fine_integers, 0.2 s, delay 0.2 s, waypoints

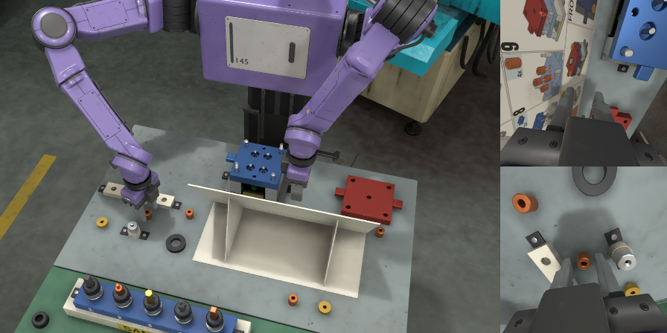R 403 -257 854, 0 0 -100, 96 -27 0, 38. L 316 131 955, 0 1 -100, -100 2 0, 32. Base. Camera 1104 201 1975, -62 -15 -77, -24 97 0
40281,-25700,85398,-25019,-18956,55,3780,31634,13082,95497,-21981,22367,118,3180,0,0,0

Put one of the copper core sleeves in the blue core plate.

40252,-25697,84616,-25023,-18960,23,3780,31600,13090,95506,-22061,22350,9,3180,-1,0,-2
